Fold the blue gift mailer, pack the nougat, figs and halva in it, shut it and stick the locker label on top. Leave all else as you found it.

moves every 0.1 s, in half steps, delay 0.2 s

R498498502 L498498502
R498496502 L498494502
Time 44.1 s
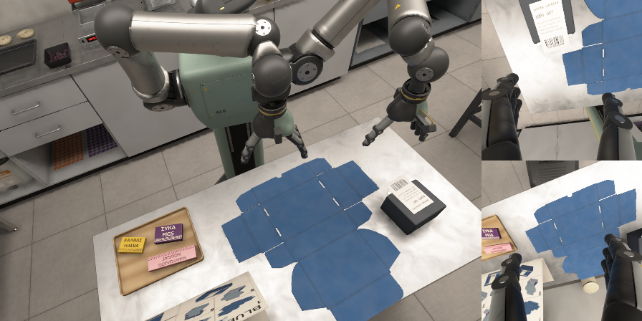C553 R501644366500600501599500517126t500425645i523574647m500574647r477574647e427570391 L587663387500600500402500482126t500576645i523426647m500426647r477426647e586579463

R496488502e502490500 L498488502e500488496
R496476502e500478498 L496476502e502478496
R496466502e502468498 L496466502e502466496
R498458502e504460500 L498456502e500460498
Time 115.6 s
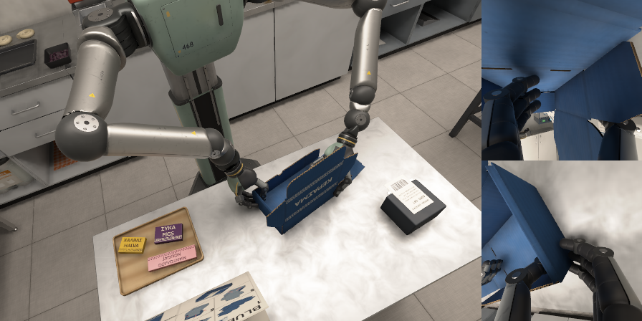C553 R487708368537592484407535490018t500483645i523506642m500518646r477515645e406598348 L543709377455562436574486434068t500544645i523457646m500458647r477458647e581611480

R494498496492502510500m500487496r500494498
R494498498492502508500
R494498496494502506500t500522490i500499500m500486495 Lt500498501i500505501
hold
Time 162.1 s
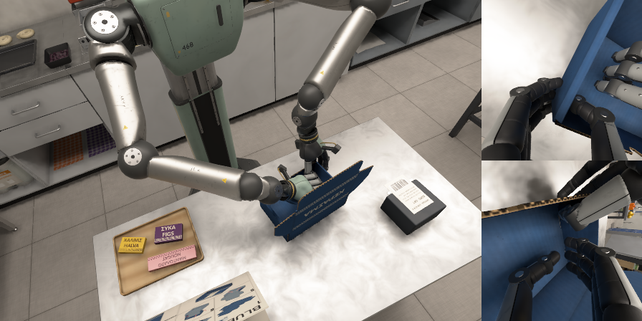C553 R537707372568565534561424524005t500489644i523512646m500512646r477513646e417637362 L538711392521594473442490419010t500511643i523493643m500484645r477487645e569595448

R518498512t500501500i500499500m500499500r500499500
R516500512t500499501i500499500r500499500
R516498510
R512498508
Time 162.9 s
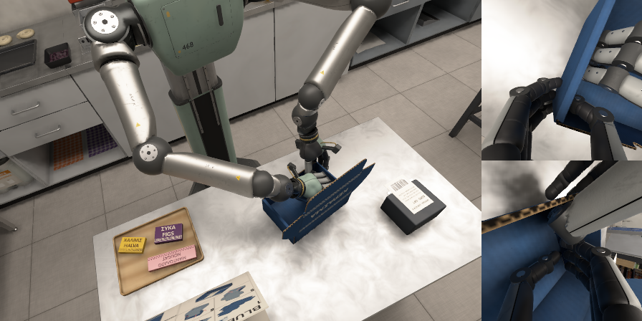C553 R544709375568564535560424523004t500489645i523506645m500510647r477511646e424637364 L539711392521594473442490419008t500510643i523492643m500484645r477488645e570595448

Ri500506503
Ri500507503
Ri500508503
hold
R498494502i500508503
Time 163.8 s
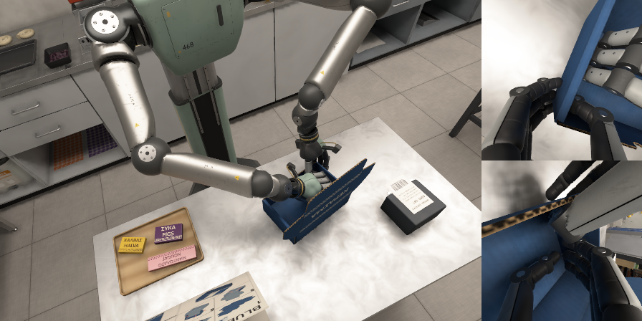C553 R542707375568564535560424524004t500488645i523512648m500510647r477511646e422636363 L539711392521594473442490419007t500510643i523493643m500485645r477488645e570595448

R506472494483478478500i500495498
R510474494483478478500
R510476494483478478500
R510474492485480478500
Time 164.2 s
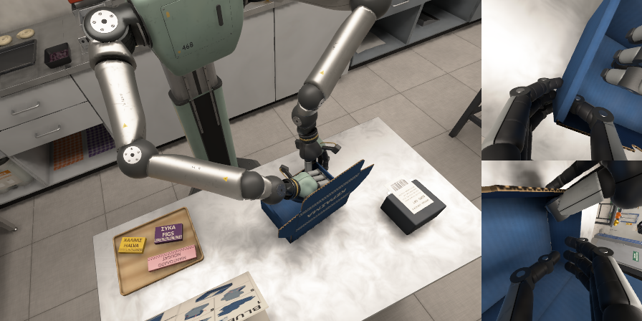C553 R540698371572559537546420538004t500488645i523512648m500510647r477510646e417633359 L539711392521594473442490419008t500510643i523493643m500485645r477488645e570595448

R510472492483480476500i500499500
R512474498483480478500
R530476513488484482500
R549478529492488488500
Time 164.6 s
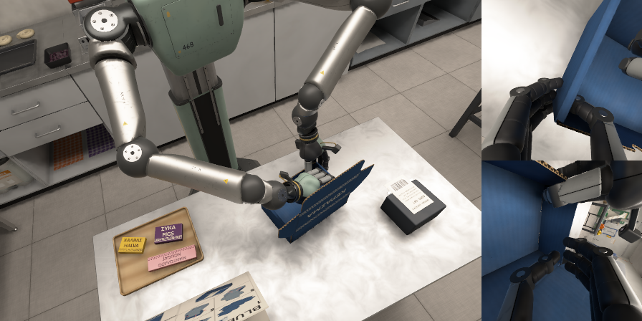C553 R543693369575551542526419553004t500488645i523511647m500510647r477510646e418631359 L539711392521594473442490419007t500510643i523494643m500485645r477488645e570595448

R537484523
R512494508
hold
hold
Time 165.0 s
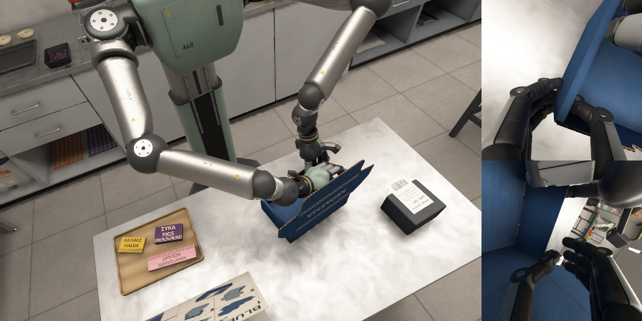C553 R550688373575547546513421561004t500488645i523510647m500510647r477510646e425629360 L539712392521594473442490419007t500510643i523494643m500485645r477488645e569595448

R496498502
hold
R498500508500504500500 L494500506498502500500
R497502520500510500500 L488500516
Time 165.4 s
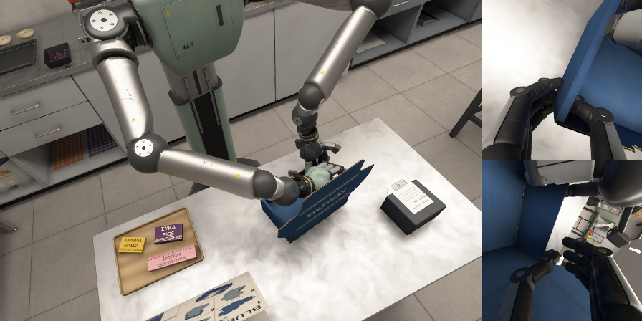C553 R550688373576547545513421560004t500488645i523510647m500510647r477510646e425629360 L539712392521594473442490419007t500510643i523494643m500485645r477488645e570595448

R495502532500510500500 L485500524498502500500e510520518
R493500536500506498500 L483500528498504500500e511524522
R495500536500504498500 L487500530e510516518
R497502534500504500500e494506502 L487500530500502500500e506510510
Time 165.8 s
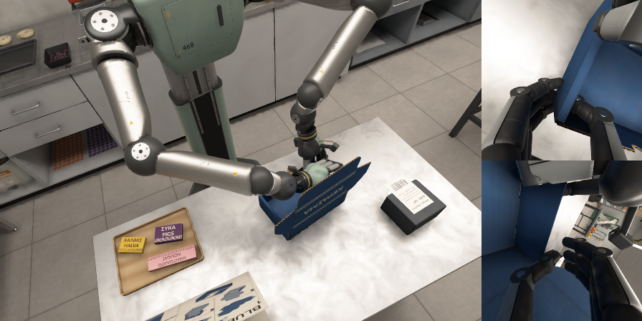C553 R550689376578547542516421560004t500488645i523510647m500510647r477510646e421632360 L537711394520594472441489420007t500510643i523494642m500485645r477489645e571597450

R499502526 L489500522500502500500
L492500510
hold
R498498502 Lt500485493m500510497r500500501
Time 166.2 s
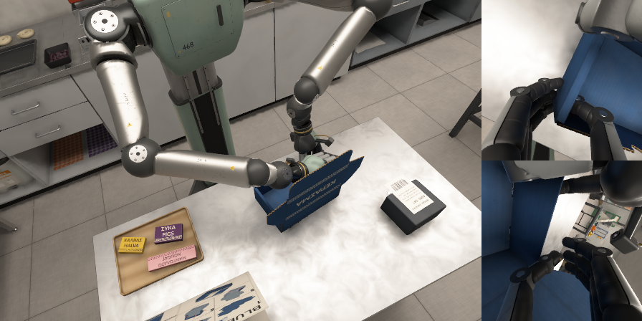C553 R550690383579547539518421559004t500488645i523510647m500510647r477510646e419634361 L535711400520594472439489421007t500510643i523494642m500485645r477489645e572599453

Lt500483492i500510496m500512497r500501501
R498506502 Lt500487494i500508497m500509498r500499501
R500520500 Lt500489495i500507497m500508498r500498501
R498528500 Lt500491496i500506497m500507498r500497501
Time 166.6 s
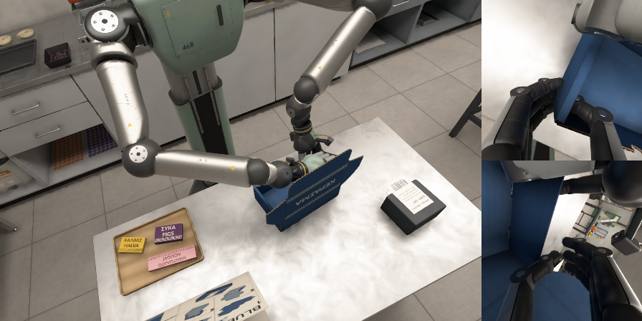C553 R550690383579547539517421559004t500488645i523510647m500510647r477510646e419634361 L534711400520594472439489421007t500509643i523494643m500485645r477489645e572599453

R496526502 Lt500492496i500505497r500496501
R494530502t500496501 L496502502500500498500t500493497m500506498
R492536502t500493503 L496502502504500494500t500494498i500503499m500505499r500501499
R490536504t500489504 L494502502506500490500t500495498i500503499
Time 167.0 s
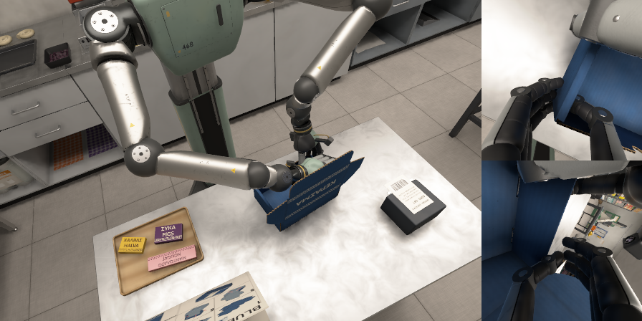C553 R550693382579546539517421560000t500495642i523510647m500510647r477510646e420636362 L534711400520594472439489421007t500510644i523494643m500485646r477486646e572599453

Rt500486505 L494502500506500488500
Rt500482507 L494502500506500490500t500494498m500505499
Rt500480507 L494502502508500490500r500501500
Rt500477508 L496502502506500492500
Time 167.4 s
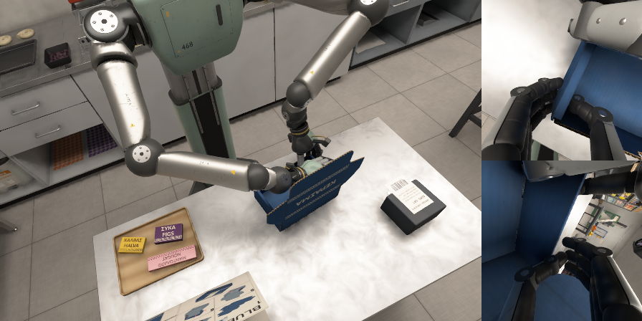C553 R550695382580546539516422560000t500499640i523510647m500512647r477510646e420636362 L534712400527593475439497421007t500510644i523494643m500485646r477488645e569599447

Rt500475508
Rt500474508 L496502502
Rt500472509 L496502502500502498500
Rt500471509
